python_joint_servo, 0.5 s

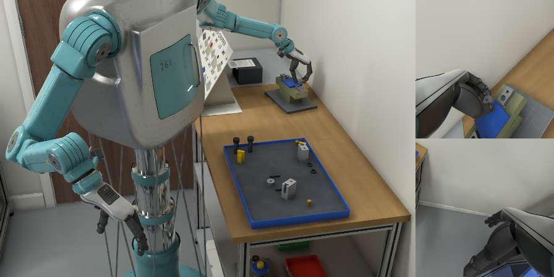R joints -22 29 46 124 53 -83 -15, 287 -482 1093, 0 0 -100, 100 0 0, 96, tips 15 -12 123, 21 106 124, 4 106 125. L joints -31 51 34 62 69 -36 -11, 211 740 958, -1 0 -100, -79 -62 1, 16, tips 16 -32 124, 24 -63 125, 6 -63 125. Torso joints 514. Base. Camera 910 -1150 1888, -44 73 -52, 86 51 -1
right.servo_j([-0.389, 0.504, 0.801, 2.156, 0.922, -1.447, -0.262])
right.gripper.move(0.096)
right.move_thumb(0.015, -0.012, 0.123)
right.move_index(0.021, 0.106, 0.124)
right.move_middle(0.004, 0.106, 0.125)
left.servo_j([-0.534, 0.893, 0.593, 1.087, 1.206, -0.625, -0.196])
left.gripper.move(0.016)
left.move_thumb(0.016, -0.032, 0.124)
left.move_index(0.024, -0.063, 0.125)
left.move_middle(0.006, -0.063, 0.125)
torso.move(0.514)
base.move(0.000, 0.000, 0.000)

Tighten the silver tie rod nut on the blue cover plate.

right.servo_j([-0.390, 0.504, 0.802, 2.157, 0.923, -1.447, -0.262])
left.servo_j([-0.228, 0.971, 0.570, 0.616, 1.666, -0.959, -1.271])
left.gripper.move(0.002)
left.move_thumb(0.016, -0.054, 0.116)
left.move_index(0.022, -0.052, 0.122)
left.move_middle(0.006, -0.052, 0.121)
